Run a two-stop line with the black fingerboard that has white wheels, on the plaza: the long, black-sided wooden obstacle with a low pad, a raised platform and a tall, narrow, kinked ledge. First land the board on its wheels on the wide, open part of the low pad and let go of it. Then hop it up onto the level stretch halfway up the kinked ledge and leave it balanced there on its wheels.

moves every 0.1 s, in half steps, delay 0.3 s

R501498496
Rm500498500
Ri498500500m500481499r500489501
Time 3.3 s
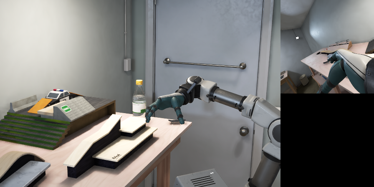C513 R523598575491551415402482499096t515488623i521606624m504606625r487607622e628607567

Ri496500500m500456485r500458494
Ri495500500m502444462r502436467
Rm502457456r503447447
Ri498500500m502481467r502475456
Rm501495486r501496477
Rm500498493r500499493
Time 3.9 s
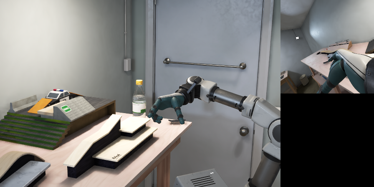C513 R523598575491551415402482499074t515488623i516605624m505548592r489544593e628607567

Rm500500495r500500495
R502498500500502500500
R503498504500504498500
R505500513500510498500
R507502523499518496500
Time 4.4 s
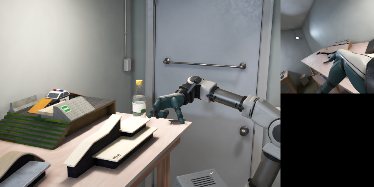C513 R523598575491551415402482499072t515488623i516605624m506543575r490539568e628607567

R511502534499524494500
R515504544498530492500
R516506550498534490500
R515506552498536488500
R515504552500536488500
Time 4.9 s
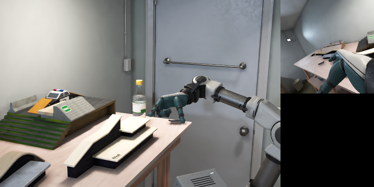C513 R525599584478551417402486517072t515488623i516605624m506544574r490540567e630608563

R516504550500536490500
R516504550498536490500
R514506550498536490500
R515504552500538490500
R514504550498536490500
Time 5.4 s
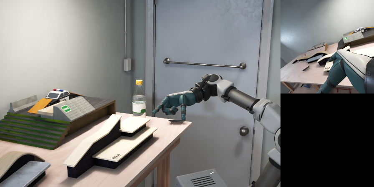C513 R528601599457552426413497549072t515488623i516605624m506544574r490540567e631611554

R514504548498536490500
R514504548498536490500
R516504548500536490500
R514504550500536490500
R514504548498536490500
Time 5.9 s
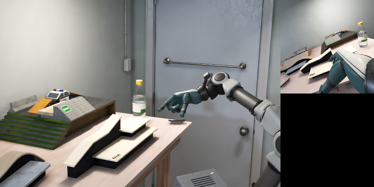C513 R531603615439555443435505576072t515488623i516605624m506544574r490540567e626612547

R512504551498538490500e459498480
R512506549498536490500
R512506549498536490500
R514506550498536488500
R512504551498536488500
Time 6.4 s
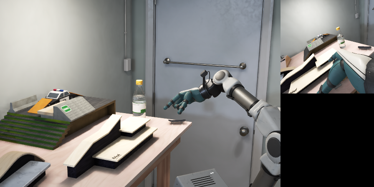C513 R534605629429560463462511592072t515488623i516605624m506544574r490540567e619611543

R512504549498536490500
R512506549498538490500
R510506551500538490500
R510506549500536490500
R512506549498536490500
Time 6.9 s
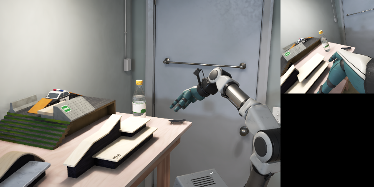C513 R537608646427567488499516599072t515488623i516605624m506544574r490540567e606610541

R510506549498536490500
R510506551498536490500
R508508551498536490500
R508508549498536490500
R508508551498538488500
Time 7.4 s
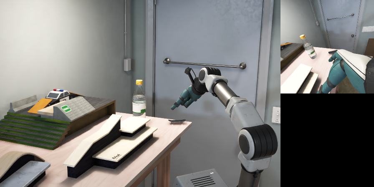C513 R540610659432573508530517594072t515488623i516605624m506544574r490540567e596608544

R510508549498536490500
R508510551498536490500e457492539
R508510551498536490500
R508510551498536490500
R506512550498536490500
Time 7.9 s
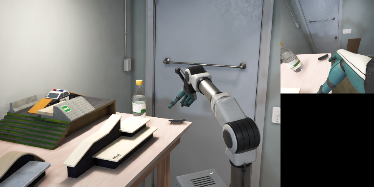C513 R543614675446579527561515578072t515488623i516605624m506544574r490540567e585606552

R506514552498536488500
R506514550498536488500
R506516552498536490500
R505516544498532492500
R505512534498526492500
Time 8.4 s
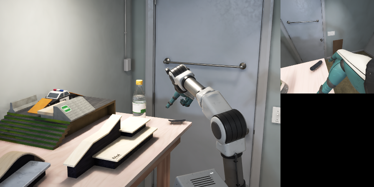C513 R545618692468585541587508549072t515488623i516605624m506544574r490540567e578602572

R503506526501522494500e592506641
R504510530501522496500e565518638
R497522535499526494500
R497528537498530490500
R495524526498524492500e476522570
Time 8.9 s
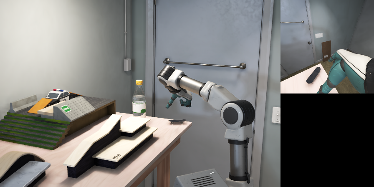C513 R548622702485587546597503526072t515488623i516605624m506544574r490540567e596602605

R497516513499516494500e479512535
hold
hold
hold
hold
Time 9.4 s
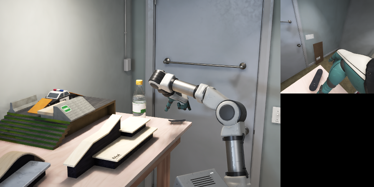C513 R548628709498588547600498508072t515488623i516605624m506544574r490540567e592607622

hold
hold
R501496494
R500494492
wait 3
R500504502
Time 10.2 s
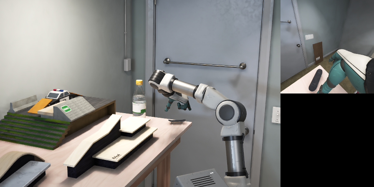C513 R548627709498588547600498508072t515488623i516605624m506544574r490540567e592607621

R500514508e496500501
R502530518e494502501
R501540524
R502546528500498500500
R499544525
R500536518
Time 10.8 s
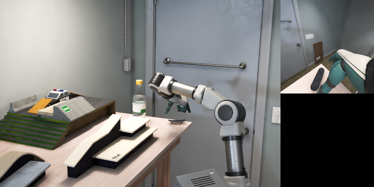C513 R548634713498589547600498508072t515488623i516605624m506544574r490540567e591607622

R501526514
R502516508
R500510502
R500502498
hold
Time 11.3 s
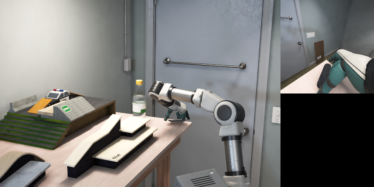C513 R548643719498588547600498509072t515488623i516605624m506544574r490540567e592609626

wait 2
Rt500511501i499489501
hold
Rt500508501i500492501
Rt500502501
Rt500504502i500495502m500500498r500501498
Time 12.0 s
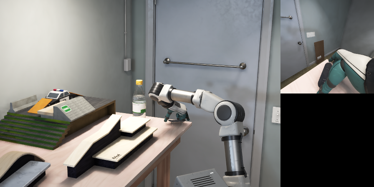C513 R548644719498589547600498509064t515493624i515599625m506544574r490540567e592609627

Rm500500497r500500497
Rt500507501i500494501m500500497
Rm500500497r500500497
hold
hold
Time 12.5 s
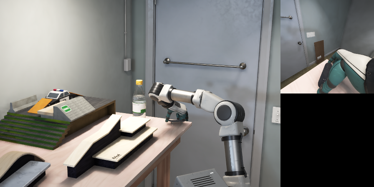C513 R548644719498589547600498509062t515494625i515598625m506544572r490540565e592609627

Ri500494501m500500499r500501498
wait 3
R499492496
R499486496
R499478494
R496458489e498502502
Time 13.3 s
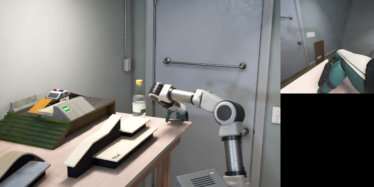C513 R547644719498589546600498509061t515495624i515597625m506544569r490541560e592609627

R492438481
R486426470500494500500e481492477
R479424459502490500500
R470430445502484500500
R464446436500480500500
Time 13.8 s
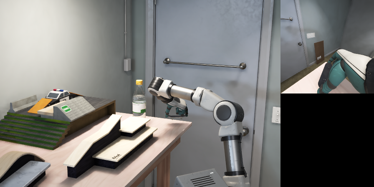C513 R546634717497589546600498509061t515495624i515597625m506544569r490541560e590608625

R457462421500476500500
R451476412500472500500
R448486406500472500500
R448494404500472500500
R448498404500470500500
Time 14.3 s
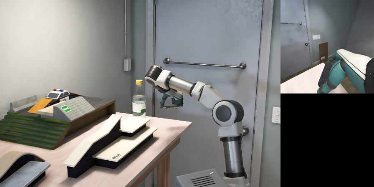C513 R536620700489588545596498527061t515495624i515597625m506544569r490541560e588603608

R450496406500470500500
R450496404500472502500e485500397
R448496404500472502500e486504403
R448496406498470500500e491508416
R448496404498470500500e495510424
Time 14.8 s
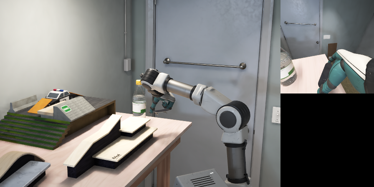C513 R522620676478588541585497552061t515495624i515597625m506544569r490541560e586601581

R448496404500470500500e501510434
R449496410500472500500
R451496410500472500500
R450498406500472500500
R448498404498470500500
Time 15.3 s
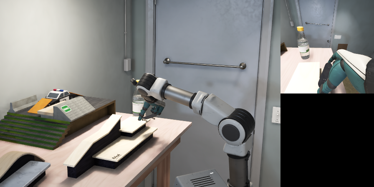C513 R507619650467588534568497573061t515495624i515597625m506544569r490541560e585603562

R447498409498470500500
R449498410500476502500
R451500410500482500500
R454502415500488500500
R459502427
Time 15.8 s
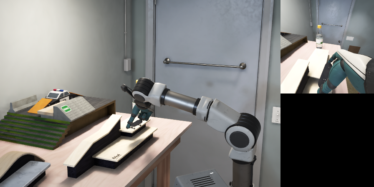C513 R492620626460588524547498588061t515495624i515597625m506544569r490541560e588604555

R468502441498498500500
R474504454498498500500
R483502467
R492500479
R498498490
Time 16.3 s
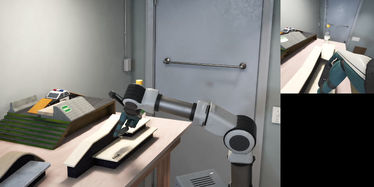C513 R482621608458588521541497591061t515495624i515597625m506544569r490541560e584605553

hold
hold
hold
hold
R502498500
R504498501
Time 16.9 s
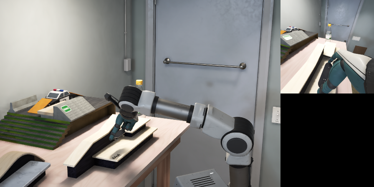C513 R479621603458589520540498592061t515495624i515597625m506544569r490541560e582606551

hold
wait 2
R502508498
R502520498
R502532498
R502538498
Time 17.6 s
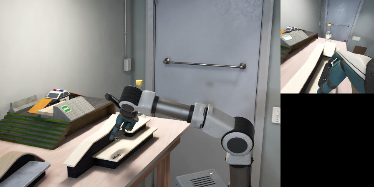C513 R479622603458589520540498592061t515495624i515597625m506544569r490541560e582606551

R502536498e507500496
R502528498e508500498
R502520500e504500499
R502510498
R504502497
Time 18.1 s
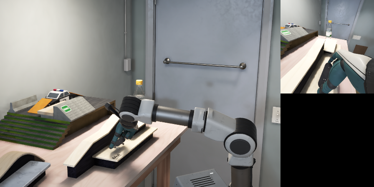C513 R479632603458588520540498592061t515495624i515597625m506544569r490541560e584606550

hold
R502498498
hold
Rt499505501m500500499
Rt500502500i500498500
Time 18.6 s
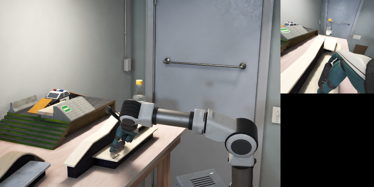C513 R479634603458588520540498592061t515495624i515597625m506544569r490541560e584606549

R502498500500500498500t500499500i500501500m500500501
Rt500497500i500503500m500500501
Rt500496500i500505500
R502496498t500494499i500507499m500500502r500499502
R502494498m500500503r500499504
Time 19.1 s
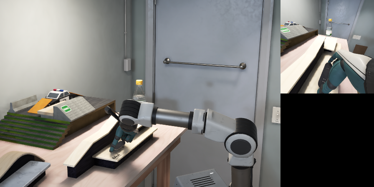C513 R479634603459589520540498592064t515493624i515599625m506544569r490541560e584606550

R504492497m500500504r500499504
R507490496r500500503
R511482494m500500502r500500502
R515474493
R516466491500500502500
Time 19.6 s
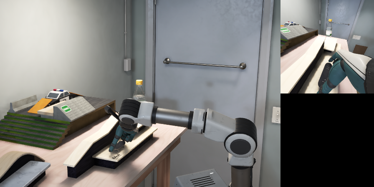C513 R479633603459589520540498592072t515488623i515604624m506544573r490540565e584606550

R518462490
R516468491
R513478493
hold
hold
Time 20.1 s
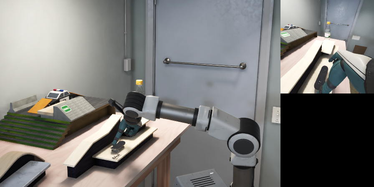C513 R483625601458589520540498592072t515487623i515604624m506544574r490540566e587606549

R502498500
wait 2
R500502500
R498508500
R493518504
R487528507
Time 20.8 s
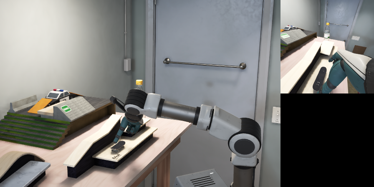C513 R484624601458589520540498592072t515487623i515604624m506544574r490540566e587606549

R487532507e495498505
R489528506
R493518504
R496510501
R498504498
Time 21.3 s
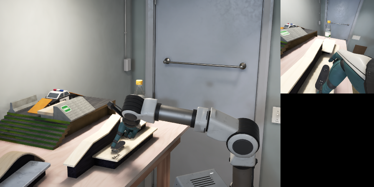C513 R481631603458589520540498592072t515487623i515604624m506544574r490540566e585606550

hold
hold
hold
Rt500510501i500489501
Ri500488501
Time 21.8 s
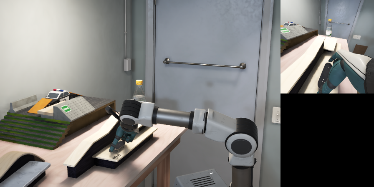C513 R479633603458589520540498592072t515487623i515604624m506544574r490540566e585606550

Rt500509501i500493501
Rt500504501
Rt500506502i500495502m500500498r500500498
Rt500505501m500500497r500500497
Rt500506501i500492501
Ri500494501m500500497r500500497
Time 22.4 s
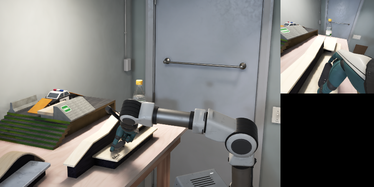C513 R479633603458589520540498592061t515495624i515598625m506544574r490540565e585606550

hold
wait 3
R502496498
R502492498
R502488498
R500480498
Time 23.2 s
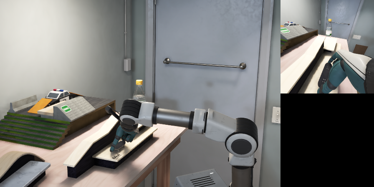C513 R479633603458589520540498592061t515495624i515597625m506544569r490540561e585606550

R498462498
R494446499
R489440498
R483444497
R477454497
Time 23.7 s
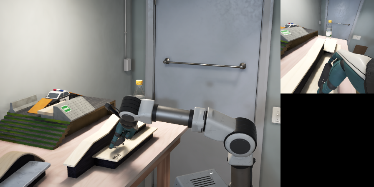C513 R478627603458589520540498592061t515495624i515597625m506544569r490540561e582606551

R469464498
R461474498
R453484497
R450492496e440518498
R454498497e448514506
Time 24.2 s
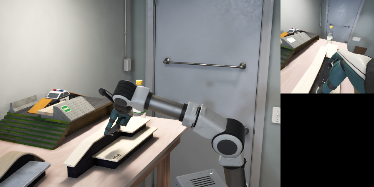C513 R472615603458589520540498592061t515495624i515597625m506544569r490540561e569609551

R463506497e463512508
R471514496e476508505
R483516497e493502504
R494518499
R500514500
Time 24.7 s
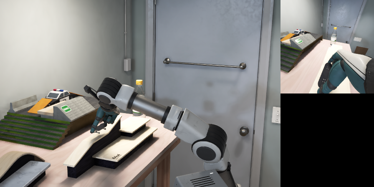C513 R459616603458589520540498592061t515495624i515597625m506544569r490540561e557613551

R504508499
hold
hold
R502498498
hold
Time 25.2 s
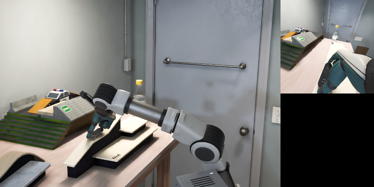C513 R458620603458589520540498592061t515495624i515597625m506544569r490540561e557613551

Rm500500499r500501499
Rt500503500i500497500
R502498500500500498500t500499500i500501500m500500501r500499500
Rt500497500i500503500m500500501r500499501
Rt500495500i500504500
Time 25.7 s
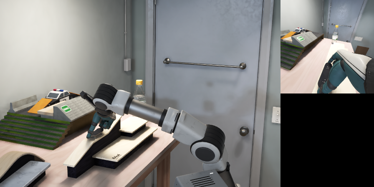C513 R457620602458589520540498592061t515495624i515597625m506544569r490541561e557613551

R504496497t500493499i500506499m500500502r500500502
R504494497t500496499m500500503r500500503
R504490497m500500503r500500504
R506488499m500500503
R513480495
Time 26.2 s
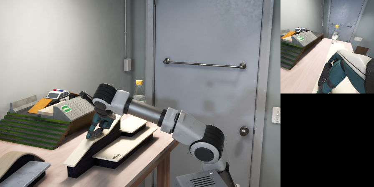C513 R457620602459589520540498592070t515488623i515603625m506544571r490540562e557613551

R519468492
R527458490
R534450489
R543442489
R551436490e524486516
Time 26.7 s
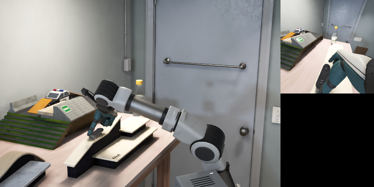C513 R460614601459589520540498592071t515488623i515603624m506544574r490540566e558612552

R551440492e524486518
R545452493
R533464493
R519478494
R509488496
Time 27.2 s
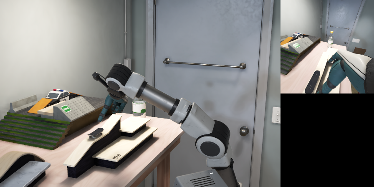C513 R472600599459589520540498592071t515488623i515603624m506544574r490540566e564609555

hold
hold
hold
hold
hold
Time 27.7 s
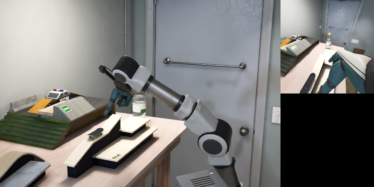C513 R475596599459589520540498592071t515488623i515603624m506544574r490540566e564609555

hold
hold
hold
hold
hold
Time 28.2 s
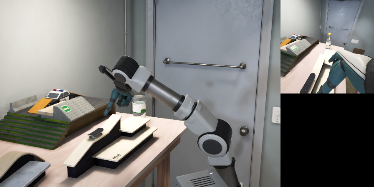C513 R475596599459589520540498592071t515488623i515603624m506544574r490540566e564609555

hold
hold
hold
hold
hold
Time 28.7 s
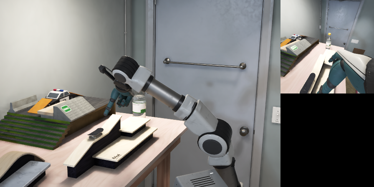C513 R475596599459589520540498592071t515488623i515603624m506544574r490540566e564609555

done
